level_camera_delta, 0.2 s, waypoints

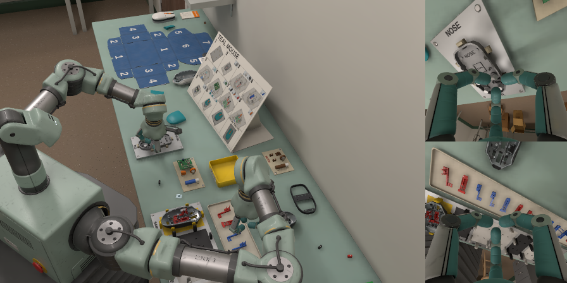R 110 1041 717, 0 100 1, 27 1 -96, 13, tips 0 -14 132, 12 7 132, -13 7 133. L -205 1137 1148, -11 97 21, 34 24 -91, 20, tips 0 18 133, 16 -9 133, -15 -9 133. Base. Camera 1175, 1 70 72, 100 -1 0

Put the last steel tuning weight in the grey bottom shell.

R500500500500500500501t500500500i500500500m500500500 L500508500502501501501t500500501i500500500m500500500 B500500500
